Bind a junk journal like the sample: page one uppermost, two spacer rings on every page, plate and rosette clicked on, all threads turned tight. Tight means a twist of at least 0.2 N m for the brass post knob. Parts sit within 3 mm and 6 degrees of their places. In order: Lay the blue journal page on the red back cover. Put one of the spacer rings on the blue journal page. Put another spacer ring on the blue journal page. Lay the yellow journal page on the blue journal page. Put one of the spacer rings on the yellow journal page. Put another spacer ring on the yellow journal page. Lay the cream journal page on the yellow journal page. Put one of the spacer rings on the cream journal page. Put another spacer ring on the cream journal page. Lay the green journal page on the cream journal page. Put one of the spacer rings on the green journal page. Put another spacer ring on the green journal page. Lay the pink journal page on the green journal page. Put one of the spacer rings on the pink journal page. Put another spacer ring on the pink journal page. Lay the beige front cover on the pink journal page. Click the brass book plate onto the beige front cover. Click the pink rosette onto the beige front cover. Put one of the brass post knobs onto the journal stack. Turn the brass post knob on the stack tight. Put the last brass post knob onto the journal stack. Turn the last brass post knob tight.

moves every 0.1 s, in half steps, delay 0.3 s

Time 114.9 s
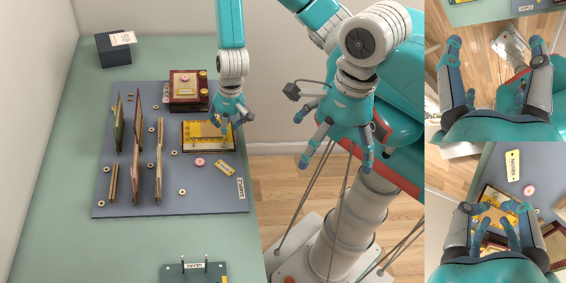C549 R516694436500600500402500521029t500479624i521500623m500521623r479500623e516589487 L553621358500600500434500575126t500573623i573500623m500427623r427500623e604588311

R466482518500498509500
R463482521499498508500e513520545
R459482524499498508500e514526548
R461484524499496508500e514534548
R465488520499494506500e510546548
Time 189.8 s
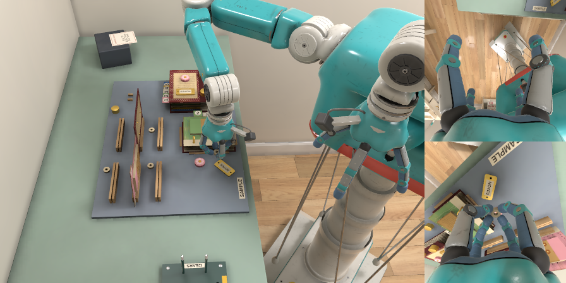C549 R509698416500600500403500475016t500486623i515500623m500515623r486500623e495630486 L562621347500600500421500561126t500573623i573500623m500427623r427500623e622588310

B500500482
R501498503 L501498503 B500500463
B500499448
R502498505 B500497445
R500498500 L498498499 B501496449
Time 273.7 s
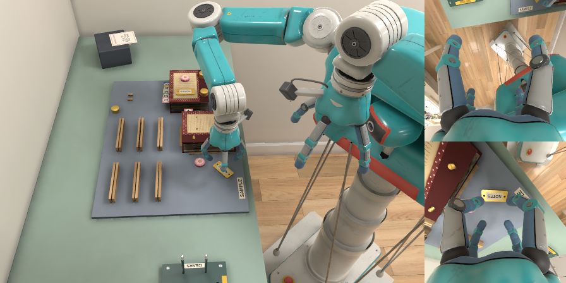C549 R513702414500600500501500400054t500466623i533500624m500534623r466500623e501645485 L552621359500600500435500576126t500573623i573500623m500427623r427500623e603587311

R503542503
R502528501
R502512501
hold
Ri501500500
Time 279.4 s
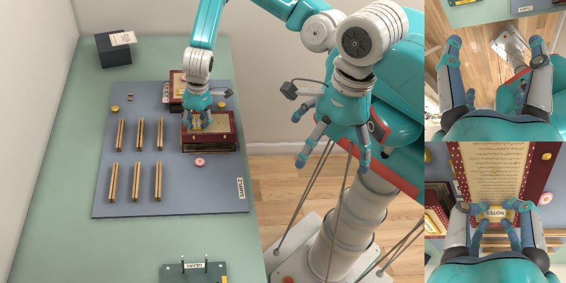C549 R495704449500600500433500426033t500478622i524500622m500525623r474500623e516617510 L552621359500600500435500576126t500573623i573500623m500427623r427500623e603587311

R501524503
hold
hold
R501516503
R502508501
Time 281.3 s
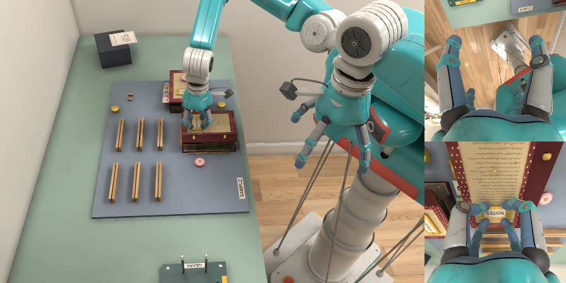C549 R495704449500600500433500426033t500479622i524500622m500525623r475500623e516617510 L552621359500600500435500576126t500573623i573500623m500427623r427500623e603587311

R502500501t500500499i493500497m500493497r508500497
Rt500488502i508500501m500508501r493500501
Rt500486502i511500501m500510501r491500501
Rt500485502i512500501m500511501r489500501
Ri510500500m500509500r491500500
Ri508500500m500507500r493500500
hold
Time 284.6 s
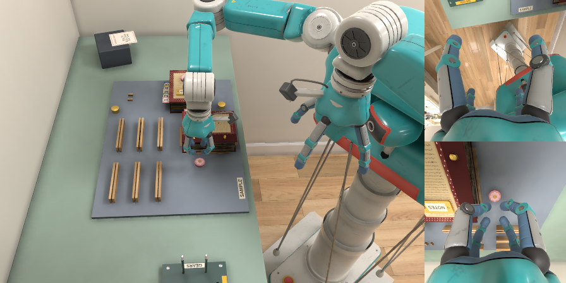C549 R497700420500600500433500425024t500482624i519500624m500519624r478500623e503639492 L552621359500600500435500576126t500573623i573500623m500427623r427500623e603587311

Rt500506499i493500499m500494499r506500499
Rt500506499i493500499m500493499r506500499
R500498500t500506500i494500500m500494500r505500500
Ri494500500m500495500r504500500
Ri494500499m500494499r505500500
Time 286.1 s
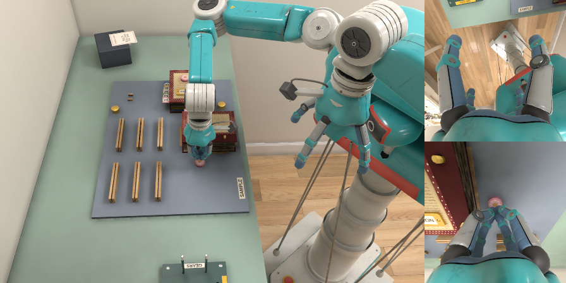C549 R497710421500600500433500425000t500495624i508500625m500506625r491500624e504643492 L552621359500600500435500576126t500573623i573500623m500427623r427500623e603587311

Rt500505497i492500496m500492496
hold
Rm500492495
R498508499
R492506492t500505497i492500496
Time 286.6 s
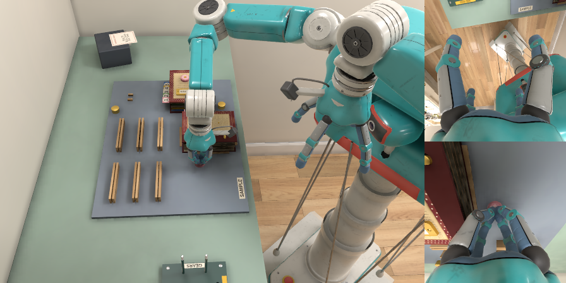C549 R497713421500600500434500425000t500494624i507500625m500506625r491500624e504645491 L552621359500600500435500576126t500573623i573500623m500427623r427500623e603587311

R484504486m500493496
R483504484
R487504485t500505497
R492504492i493500496
hold
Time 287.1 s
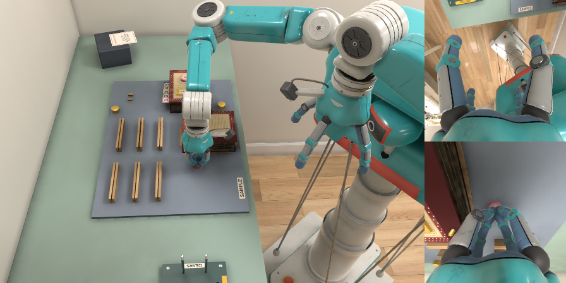C549 R495713419500600500434500425000t500494624i507500624m500506624r492500624e503646490 L552621359500600500435500576126t500573623i573500623m500427623r427500623e603587311

Rt500504497m500493496
hold
R501492503t500502497i495500497m500496496r505500497
R499470502t500492500i506500500m500506499r496500499
R500448500t500481500i518500500m500519500r485500500
R501442498t500477500i523500500m500523500r481500500
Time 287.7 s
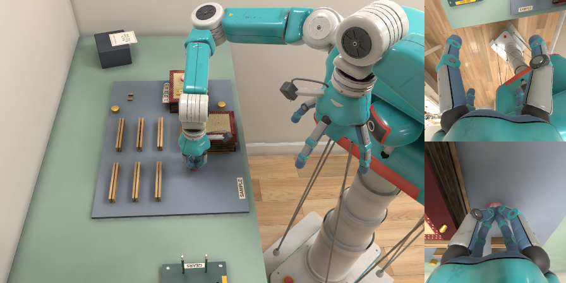C549 R494713417500600500434500425000t500494623i507500624m500506624r492500624e503647488 L552621359500600500435500576126t500573623i573500623m500427623r427500623e603587311

R501454498t500483500i518500500
R500476500t500492500m500510500
Rt500498500i503500499
hold
Rt500501500
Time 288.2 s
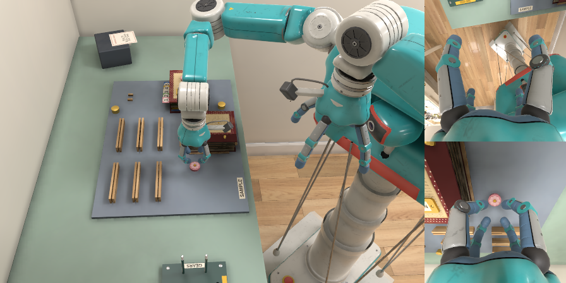C549 R494703417500600500434500425039t500473623i526500624m500525623r476500623e502642488 L552621359500600500435500576126t500573623i573500623m500427623r427500623e603587311

R502508501i499500500
R504528502m500499500
R503546503
R503554503t500501500i499500500
R503548503499502502500
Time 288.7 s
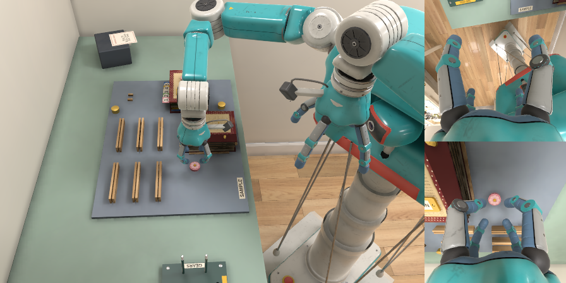C549 R494704417500600500434500425044t500471623i529500623m500529623r472500623e502642488 L552621359500600500435500576126t500573623i573500623m500427623r427500623e603587311

R502534501
R502520501500500500500
R500508500
hold
hold
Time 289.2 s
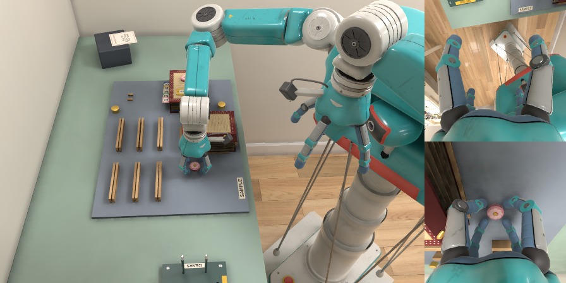C549 R494716417500600500433500425042t500472623i528500623m500528623r472500623e503648488 L552621359500600500435500576126t500573623i573500623m500427623r427500623e603587311

R500500500
R500496500
hold
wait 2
Rt500505500i495500500m500495500r505500500
hold
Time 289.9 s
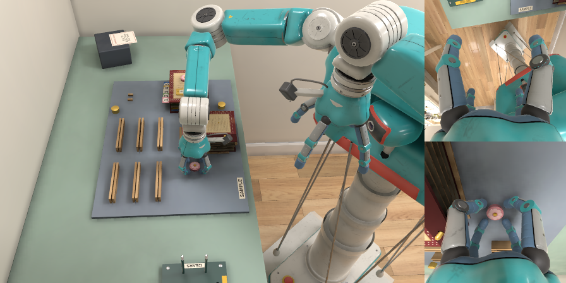C549 R494716417500600500434500425042t500472623i528500623m500528623r472500623e503649487 L552621359500600500435500576126t500573623i573500623m500427623r427500623e603587311

Rt500505500i495500500m500495500r505500500
Rt500505500i495500500m500495500r505500500
Rt500505500i495500500m500495500r505500500
Rt500505500i495500500m500495500r505500500
Rt500499500i495500500m500499500r505500500
Rt500503499i496500498m500496498r504500498
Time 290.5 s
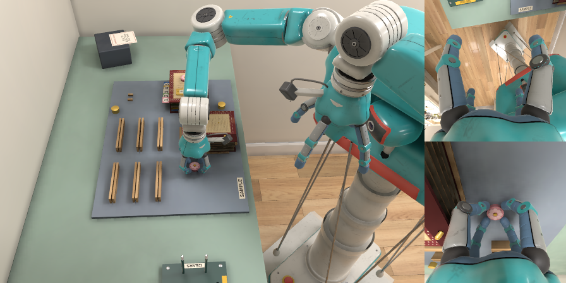C549 R494716417500600500434500425028t500480623i521500623m500521623r479500623e503649487 L552621359500600500435500576126t500573623i573500623m500427623r427500623e603587311

R501498503t500504498i494500497m500494497r505500497
Ri495500497
hold
hold
R502478501
R502456501
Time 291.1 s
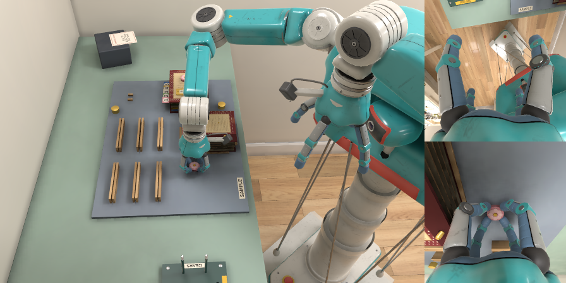C549 R494716417500600500434500425026t500481623i520500623m500520623r480500623e503649488 L552621359500600500435500576126t500573623i573500623m500427623r427500623e603587311

R504432506
R509420519
R523436547
R538462578
R546478594
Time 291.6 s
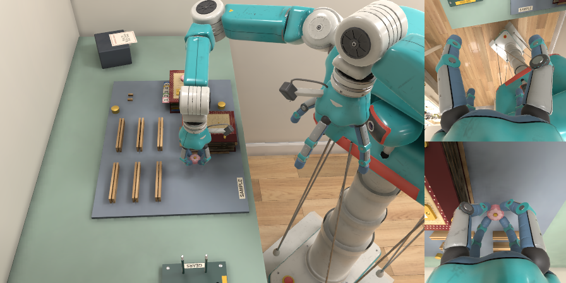C549 R494705418500600500434500425026t500481623i520500623m500520623r480500623e502644489 L552621359500600500435500576126t500573623i573500623m500427623r427500623e603587311

R546482594
R543484591499498502500
R540488583
R527504558
R515518531
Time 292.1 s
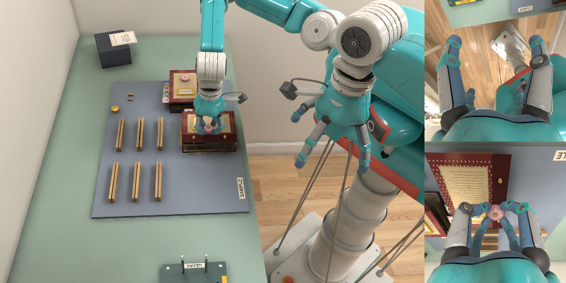C549 R505697439500600500433500425026t500481623i520500623m500520623r480500623e512624506 L552621359500600500435500576126t500573623i573500623m500427623r427500623e603587311

R506516511501500498500
R500506504
hold
hold
R509508500
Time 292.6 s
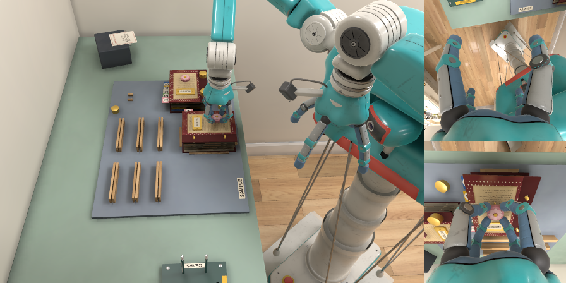C549 R510699450500600500434500425026t500481623i520500623m500520623r480500623e520607510 L552621359500600500435500576126t500573623i573500623m500427623r427500623e603587311

R515516500
R510516502
R502512501
R497510501
R499508502
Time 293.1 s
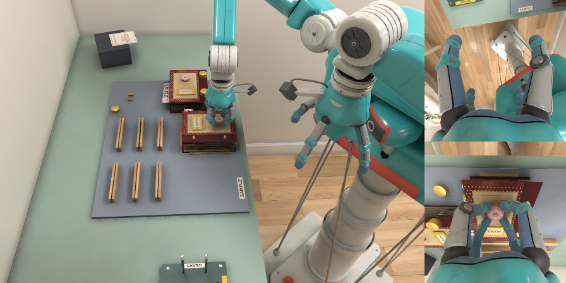C549 R512702450500600500434500425026t500481623i520500623m500520623r480500623e519609510 L552621359500600500435500576126t500573623i573500623m500427623r427500623e603587311

R500504500
hold
hold
R500508500t500506497i492500497m500492497r508500497
R502516501t500514493i481500491m500481491r519500491
R502520501t500522487i470500481m500470481r530500481
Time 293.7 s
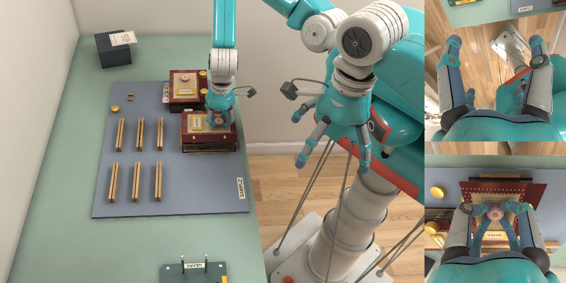C549 R512704450500600500434500425026t500481623i520500623m500520623r480500623e519612511 L552621359500600500435500576126t500573623i573500623m500427623r427500623e603587311

R499524502t500525485i466500476m500466476r535500476
R499524502r534500476
Ri467500477
R499524502
hold
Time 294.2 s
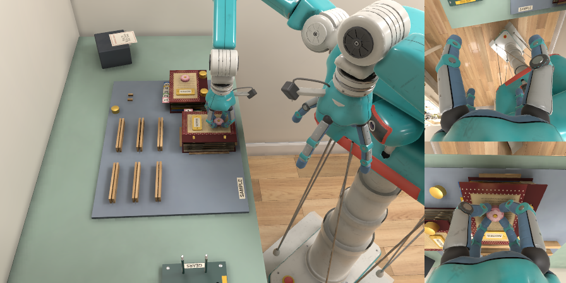C549 R512704450500600500434500425023t500482621i518500621m500519621r481500622e518613511 L553621359500600500435500576126t500573623i573500623m500427623r427500623e603587311

R499522502
R499516502
R499508502
R500500500
R500494500
R500492500
R502494501
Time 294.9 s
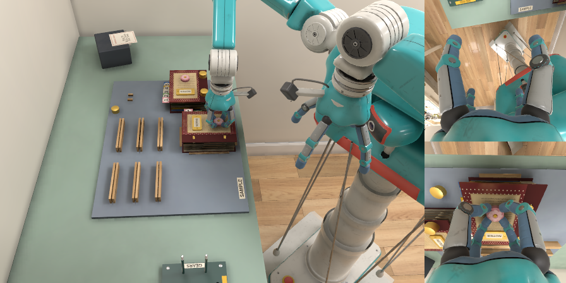C549 R512704450500600500434500425023t500482621i518500621m500518621r482500621e518612511 L552621359500600500435500576126t500573623i573500623m500427623r427500623e603587311

hold
hold
hold
R500500500
hold
hold
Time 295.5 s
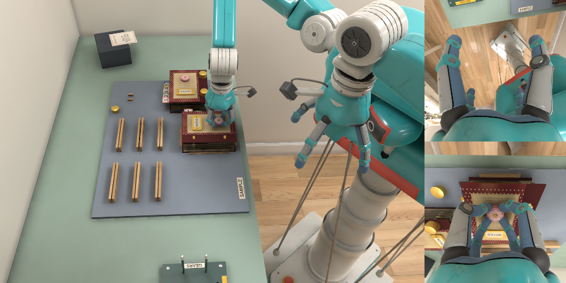C549 R512704450500600500434500425023t500482622i518500621m500518621r482500622e519611511 L552621359500600500435500576126t500573623i573500623m500427623r427500623e603587311

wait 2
Rt500519489i474500484m500473484r527500484
Rt500507497i490500496m500490496r510500496
Rt500499500i501500500m500501500r499500500
Rt500498500i502500500m500502500r498500500
Rt500497500i503500500m500503500r497500500
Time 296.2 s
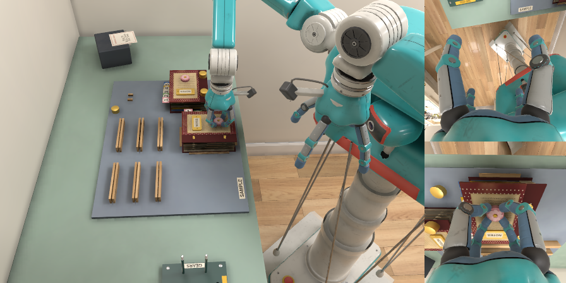C549 R512704450500600500434500425023t500482622i518500621m500519622r481500622e519612511 L552621359500600500435500576126t500573623i573500623m500427623r427500623e603587311

Rt500496500i503500500m500503500r497500500
Rt500493500i506500500m500506500r494500500
Rt500494501i506500501m500506501
Ri505500501r495500501
hold
R501496503t500499500i502500500
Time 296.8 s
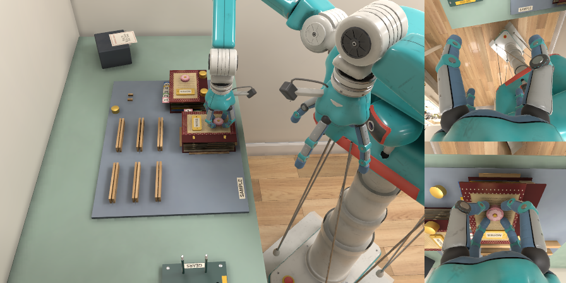C549 R512704450500600500434500425034t500476622i523500622m500523622r476500622e519612511 L552621359500600500435500576126t500573623i573500623m500427623r427500623e603587311

R501486503t500499500m500501500
R502476501i501500500
R500480500
hold
hold
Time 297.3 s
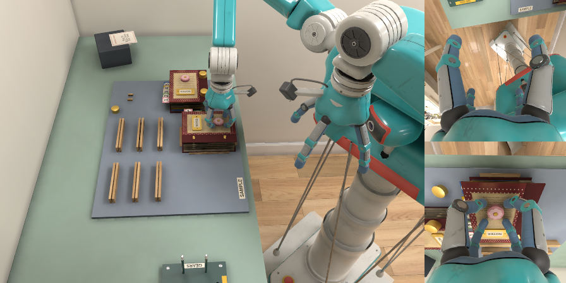C549 R512701450500600500434500425043t500472623i528500623m500528623r472500623e519609510 L552621359500600500435500576126t500573623i573500623m500427623r427500623e603587311

hold
Rt500504500i497500500m500496500r504500500
R502500501t500505500i496500500m500495500r505500500
Ri496500500r505500500
R502500501t500505500i496500500m500495500r505500500
Rt500505500i496500500m500495500r505500500
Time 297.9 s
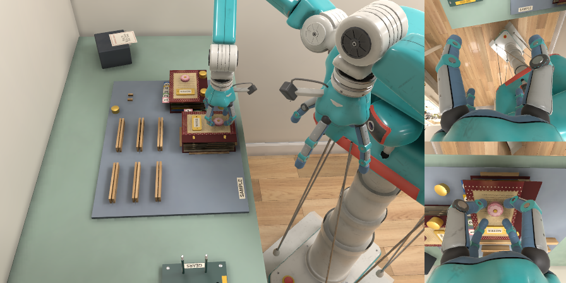C549 R512701450500600500434500425040t500473623i527500623m500527623r473500623e520608510 L552621359500600500435500576126t500573623i573500623m500427623r427500623e603587311

Rt500505500i496500500m500495500r505500500
Rt500505500i496500500m500495500r506500500
Rt500505500i496500500m500495500r506500500
Rt500505500i496500500m500495500r506500500
R500500500t500505500i496500500m500495500r506500500
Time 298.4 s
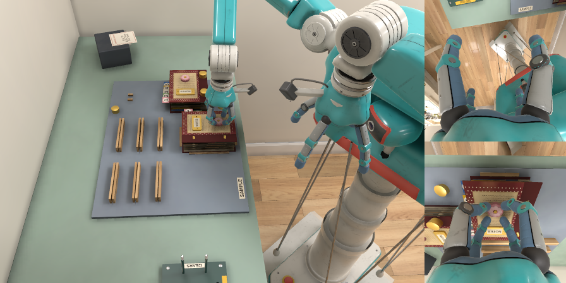C549 R512701450500600500434500425026t500481623i522500623m500520623r480500623e520609510 L552621359500600500435500576126t500573623i573500623m500427623r427500623e603587311

R500506500t500505500i496500500m500495500r506500500
R502512501t500505500i495500500m500495500r506500499
R502516501t500505500i495500500m500494500r507500499
R503520499t500506499i495500500m500494499
Rt500507499i495500500m500493499r507500499
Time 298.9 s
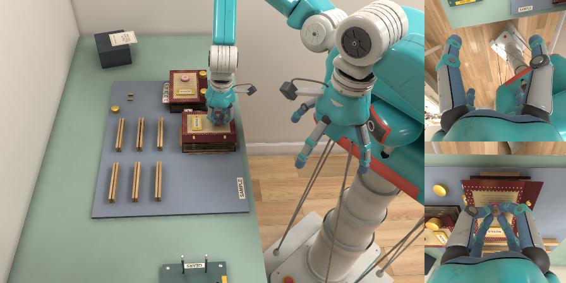C549 R511702450500600500434500425013t500487624i516500623m500514624r487500624e519609510 L552621359500600500435500576126t500573623i573500623m500427623r427500623e603587311

Rt500508499i495500500m500492499r508500499
Rt500509498i494500499r509500498
R502522501i494500500m500490498r510500498
Ri495500500
Rt500508497m500491497r508500497
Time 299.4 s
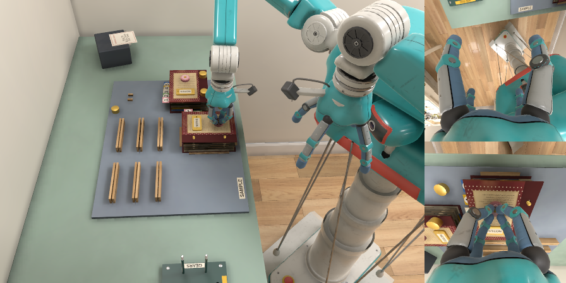C549 R512701450499600501434500425011t500488626i510500623m500513625r488500626e519610510 L553621359500600500435500576126t500573623i573500623m500427623r427500623e603587311

Rt500517491i488500492m500480488r521500488
R502514501t500511493i495500494m500486491r514500491
R502502501t500496497i511500500m500501496r499500496
R502494496t500482499i524500503m500518499r481500499
Rt500481499i526500503m500520500r479500500
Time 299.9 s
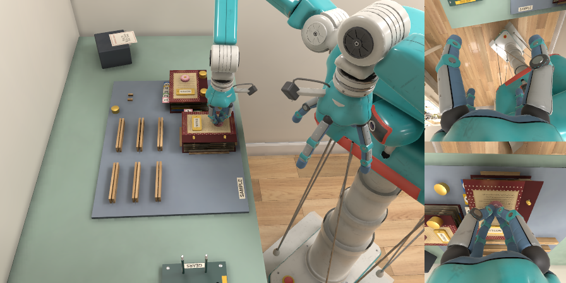C549 R511701450499600501434500425006t500491625i502500621m500510625r491500625e519609510 L553621359500600500435500576126t500573623i573500623m500427623r427500623e603587311

R502496501
hold
hold
Rt500499500m500501500
hold
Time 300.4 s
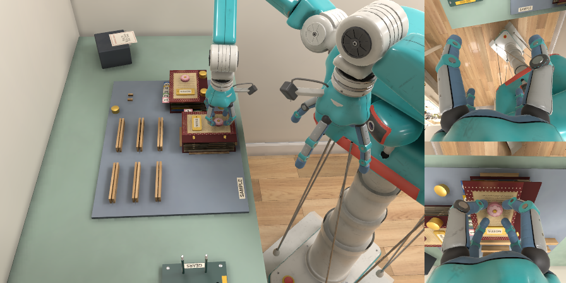C549 R512701450500600500434500425040t500473623i526500623m500527623r474500623e520609510 L552621359500600500435500576126t500573623i573500623m500427623r427500623e603587311

R502502501
R500510500
R500514500
R502514501
R501508503
hold
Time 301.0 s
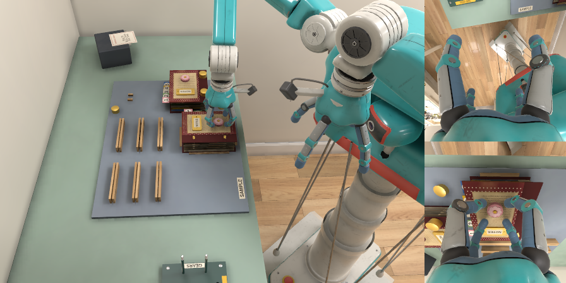C549 R512702450500600500434500425044t500472623i529500623m500529623r472500623e519610510 L552621359500600500435500576126t500573623i573500623m500427623r427500623e603587311

R502502501
hold
Rt500502500i499500500m500498500r502500500
Rt500504500i496500500m500495500r505500500
hold
Rt500504500m500495500r505500500
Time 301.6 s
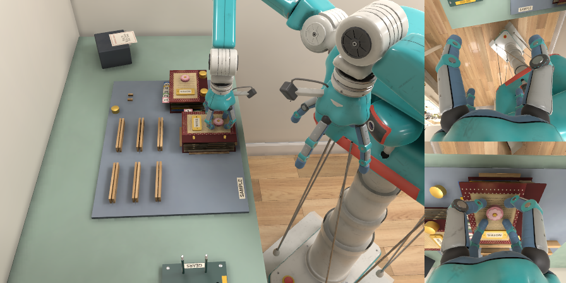C549 R512704450500600500434500425043t500472623i529500623m500529623r472500623e519612511 L552621359500600500435500576126t500573623i573500623m500427623r427500623e603587311

Rt500504500i496500500m500495500r505500500
Rt500504500m500495500r505500500
Rt500504500i496500500m500495500r505500500
Rt500504500i496500500m500495500r505500500
Rt500501500m500495500r502500500
Rt500499500i496500501m500499500r499500500
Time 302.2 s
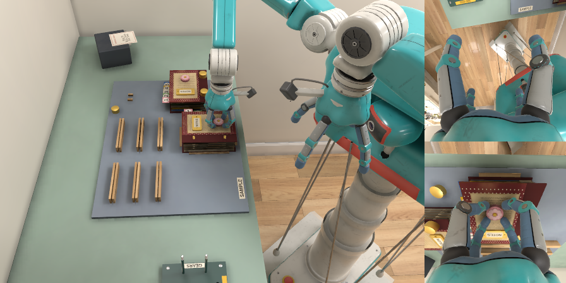C549 R512704450500600500434500425031t500478623i523500623m500522623r479500623e519612511 L552621359500600500435500576126t500573623i573500623m500427623r427500623e603587311

hold
Rt500505498i495500498m500493497r507500497
Rt500511496i488500494m500486494r516500494
Rt500515493i482500490m500479489r522500489
Rr521500490
Rr520500490
Rt500513494m500481490
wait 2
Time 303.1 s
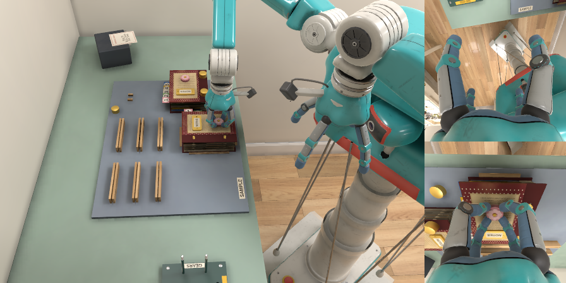C549 R512704450500600500434500425024t500480622i518500622m500518623r481500623e519612511 L552621359500600500435500576126t500573623i573500623m500427623r427500623e603587311

R501496503
R501494503
R502494501
hold
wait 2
R500500500
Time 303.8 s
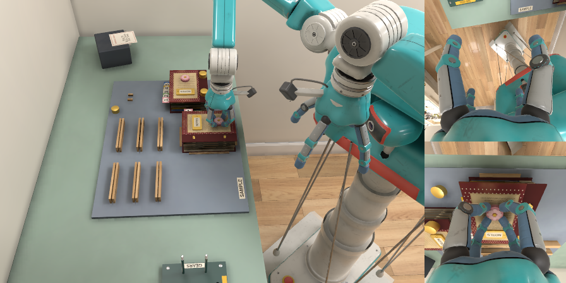C549 R512704450500600500434500425024t500480622i518500622m500518623r481500623e519611511 L552621359500600500435500576126t500573623i573500623m500427623r427500623e603587311

R500502500
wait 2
R502500501t500510496i487500494m501485493r515500493
Rt500503499i496500498m500495498r505500498
Rt500499500i501500500m500501500r499500500
Rt500498500i502500500m500502500r498500500
Rt500497500i503500500m500503500r497500500
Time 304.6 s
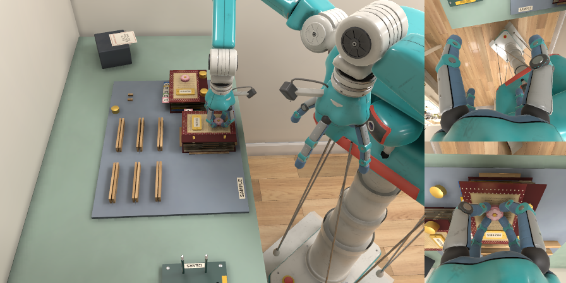C549 R512704450500600500434500425025t500480623i519500622m500519623r480500623e519612511 L552621359500600500435500576126t500573623i573500623m500427623r427500623e603587311

Rt500496500i504500500m500504500r496500500
Rt500493500i506500500m500508500r493500500
Rt500492501m500509501r492500501
Rt500493501i506500501m500509501r493500501
R501498503t500495501m500507501r494500501
R501484503t500496501i502500501
R499466502500498500500t500501499i498500499m500498499r502500499
R486452502499492502500t500509497i489500496m500487496r513500496
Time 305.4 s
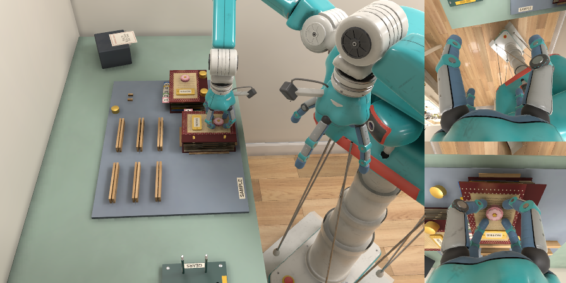C549 R512704450500600500434500425042t500472623i526500622m500527623r473500623e519612511 L552621359500600500435500576126t500573623i573500623m500427623r427500623e603587311

R469452506500482500500t500516495i480500492m500478492r522500492
R438470516500464500500t500501500i498500500m500498500r502500500
R413494525500448500500t500495502i509500503m500507503r492500503
R400506528500442500500
R400506528500440500500
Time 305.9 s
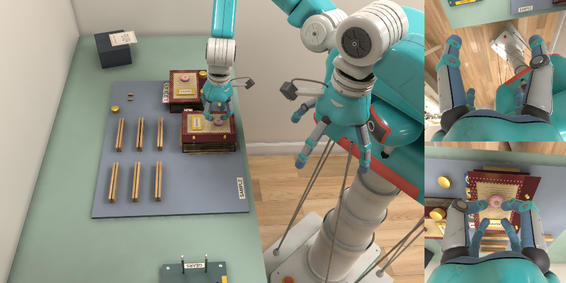C549 R508696451500600500439500421030t500477621i519500620m500520620r480500620e522603510 L552621359500600500435500576126t500573623i573500623m500427623r427500623e603587311

R401506526502440501500t500499501m500503501
R401506526502440501500
R403506527502440501500
R402506529500440500500e472552483
R400508528500440500500
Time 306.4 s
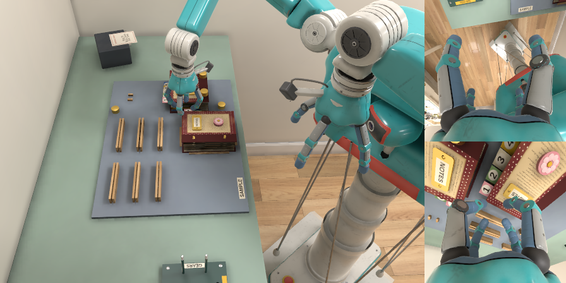C549 R483696457500600500486500401041t500472623i527500623m500527623r473500623e519609510 L552621359500600500435500576126t500573623i573500623m500427623r427500623e603587311

R398506527501440503500
R400506528501440503500
R403506527500440500500
R405508526500442500500
R413508525501446503500
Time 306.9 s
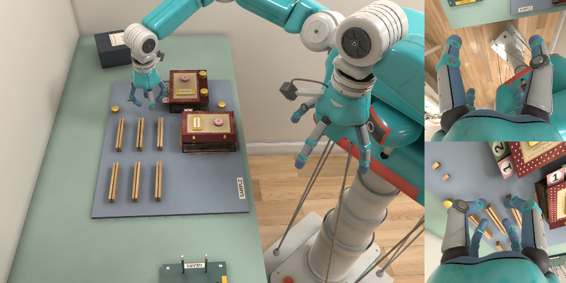C549 R455699464500600500540500408042t500472623i528500623m500527623r472500623e511625505 L552621359500600500435500576126t500573623i573500623m500427623r427500623e603587311

R432506520501458503500
R452502516502470501500
R476498509502484501500
R494498504
R500498504
